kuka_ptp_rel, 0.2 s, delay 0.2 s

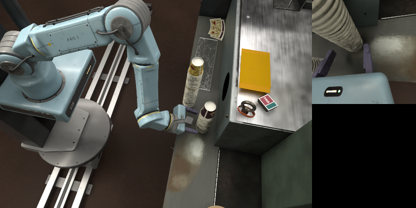R joints -10 63 -22 114 142 72 3, 666 -39 36, 87 11 -48, 12 -99 0, 72. Torso joints 395. Camera 611 -383 813, -12 48 -87, 98 22 -2

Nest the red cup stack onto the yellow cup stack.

PTP_REL {A1 -0.11, A2 0.88, A3 0.36, A4 -2.59, A5 1.09, A6 -2.17, A7 1.03}
GRIP(48.8)
